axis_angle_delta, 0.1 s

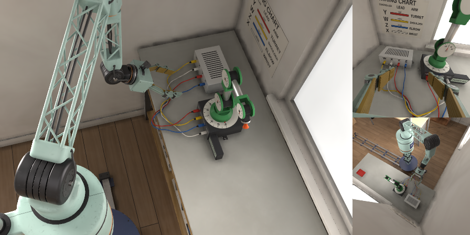R 522 -555 176, 0 -82 -57, -100 0 0, 120. Base. Camera -437 -209 1718, 44 -17 -88, -28 -96 5

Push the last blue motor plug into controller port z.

done
